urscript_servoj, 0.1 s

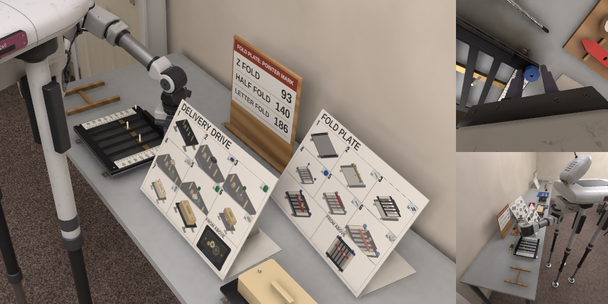R joints -35 97 112 128 98 68 65, 575 -155 834, 1 -1 -100, 38 -93 1, 35. Torso joints 681. Base. Camera -598 -1050 1909, 69 41 -60, 53 -84 3
servoj([-0.6160, 1.6984, 1.9499, 2.2258, 1.7107, 1.1870, 1.1405])
rq_move(174)
set_torso([0.681])
set_base([0.000, 0.000, 0.0000])

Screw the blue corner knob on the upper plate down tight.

servoj([-0.6235, 1.6715, 1.9360, 2.2254, 1.7258, 1.2190, 0.6228])
